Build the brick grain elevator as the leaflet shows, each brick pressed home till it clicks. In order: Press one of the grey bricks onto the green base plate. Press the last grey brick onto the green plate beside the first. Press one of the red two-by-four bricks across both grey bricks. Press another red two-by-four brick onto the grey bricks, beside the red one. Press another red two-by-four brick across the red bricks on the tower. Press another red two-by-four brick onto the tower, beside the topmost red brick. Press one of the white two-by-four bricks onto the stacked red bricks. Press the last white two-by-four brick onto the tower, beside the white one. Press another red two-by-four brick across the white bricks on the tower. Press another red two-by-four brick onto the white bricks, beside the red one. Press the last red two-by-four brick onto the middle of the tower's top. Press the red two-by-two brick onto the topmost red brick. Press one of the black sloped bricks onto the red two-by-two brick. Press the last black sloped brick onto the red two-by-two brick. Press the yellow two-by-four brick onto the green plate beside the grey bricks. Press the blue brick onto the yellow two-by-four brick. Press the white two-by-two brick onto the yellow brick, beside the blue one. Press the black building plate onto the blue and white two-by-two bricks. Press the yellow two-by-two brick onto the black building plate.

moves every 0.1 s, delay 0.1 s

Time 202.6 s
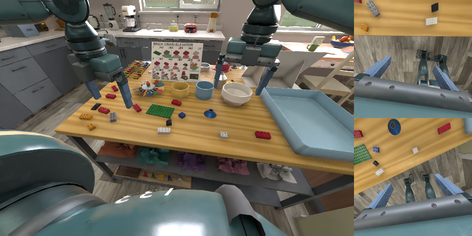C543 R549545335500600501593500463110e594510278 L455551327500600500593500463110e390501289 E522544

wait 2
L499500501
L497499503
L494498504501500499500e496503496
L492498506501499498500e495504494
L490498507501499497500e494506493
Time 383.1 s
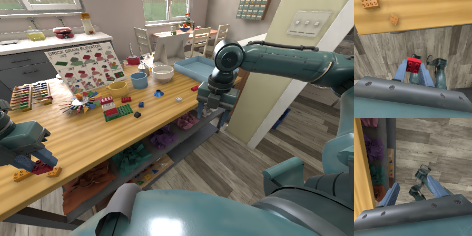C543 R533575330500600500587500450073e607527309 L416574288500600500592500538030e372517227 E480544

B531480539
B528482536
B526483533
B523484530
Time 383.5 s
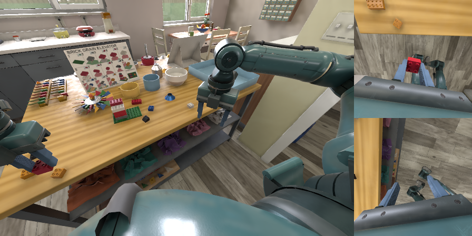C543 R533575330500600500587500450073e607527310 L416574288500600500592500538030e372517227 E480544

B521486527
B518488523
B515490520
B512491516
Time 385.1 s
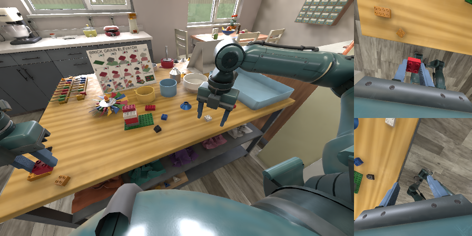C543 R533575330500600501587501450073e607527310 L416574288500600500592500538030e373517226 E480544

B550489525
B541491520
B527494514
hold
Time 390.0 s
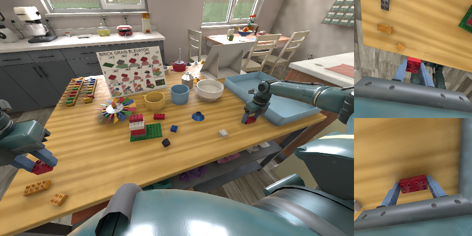C543 R606620375500600500595500531064e615541305 L416574288500600500592500538030e373517227 E480544

R500500500500500500490
R500500500500500500490
R500500500500500500490
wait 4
R495490499
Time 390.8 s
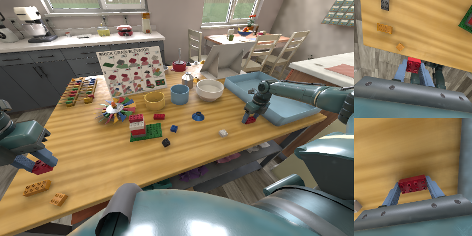C543 R606620375500600500595500531063e615541305 L416574288500600500592500538030e373517227 E480544

R487479498
R475470496500501500500
R465468494
R456473492
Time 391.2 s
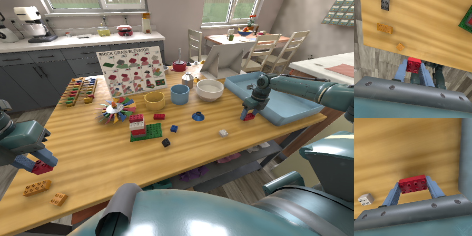C543 R599611374500600501595500530063e616540303 L416574288500600500592500538030e373517227 E480544

R451480491499501500500e496493507
R447486490e493494510
R446490491500501500500e490496513
R446492490500501500500e486497514
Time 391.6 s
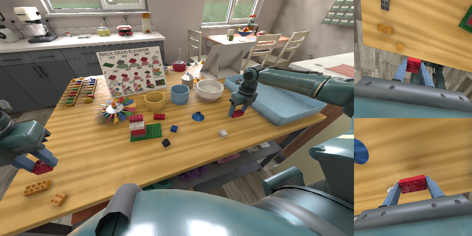C543 R578603370500600500596500529063e615537305 L416574288500600500592500538030e373517227 E480544

R445492490
R446492490499501501500
R446492491
R446492490500501500500
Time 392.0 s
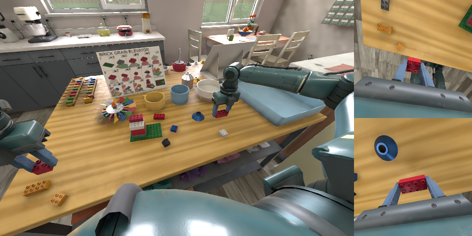C543 R555600366500600500596500528063e608536312 L416574288500600500592500538030e373517227 E480544

R445492490500501500500e471494522
R446492490500501500500
R446491491
R446492490500501501500
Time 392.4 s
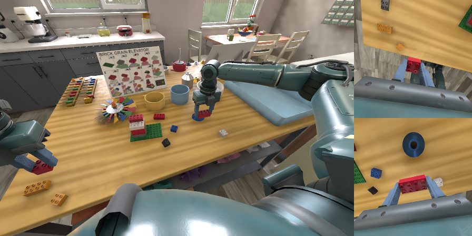C543 R532596362501600500596499526063e597534321 L416574288500600500592500538030e373517227 E480544

R446492490500502501500
R446492491e460494516
R446492491500501500500e457492514
R446492491
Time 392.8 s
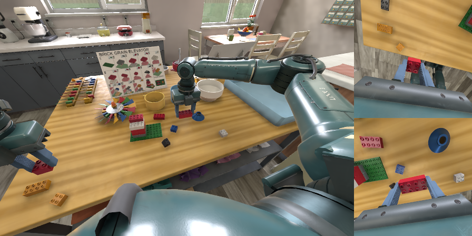C543 R510593358500600500597500524063e581533329 L416574288500600500592500538030e373517227 E480544

R446492490500501500500
R447492490
R447492490500501500500
R446492491e451495499
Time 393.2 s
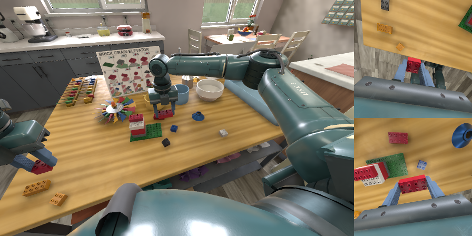C543 R487589354501600500597500523063e561531333 L416574288500600500592500538030e373517227 E480544

R446493491501501501500e450494496
R450495491501501501500
R455497492
R465500494500501500500
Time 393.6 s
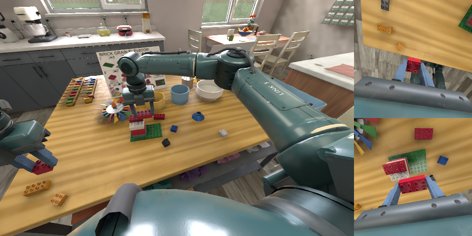C543 R465587351500600500598500522063e540530332 L416574288500600500592500538030e373517227 E480544

R476502496
R485503497
R491503499
R496502500
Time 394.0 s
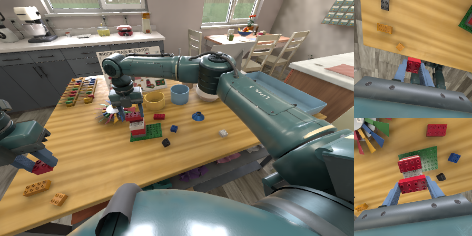C543 R456587349500600500598500521063e528531328 L416574288500600500592500538030e373517227 E480544

R499501500
hold
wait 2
R501508503501501500500
R502516505
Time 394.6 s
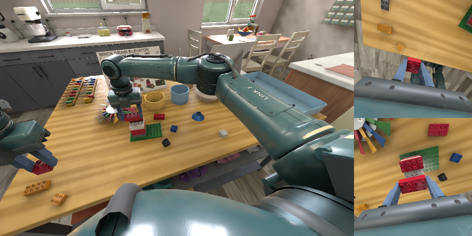C543 R455588349500600500598500521063e527532328 L416574288500600500592500538030e373517227 E480544

R503520504501501500500
R502519502501501500500
R500515501
R499511502
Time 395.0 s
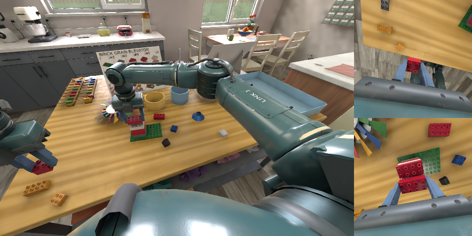C543 R456595350500600502598499519063e527535328 L416574288500600500592500538030e373517227 E480544

R499506502
R500504500
R501502500
hold
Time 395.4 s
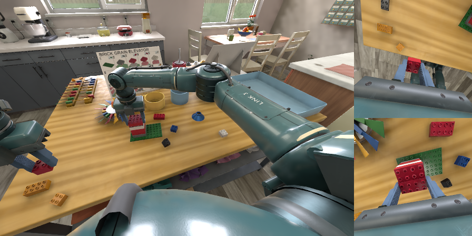C543 R455599351500600502598499519063e527537328 L416574288500600500592500538030e373517227 E480544

R500501500
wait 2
R500502500
R500508500e499499500
R500513500e501503499
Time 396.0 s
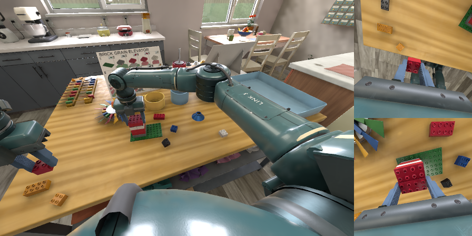C543 R455599351500600502598500519063e527537328 L416574288500600500592500538030e373517227 E480544

R500516500e501507499
R500518500500500500500
hold
hold
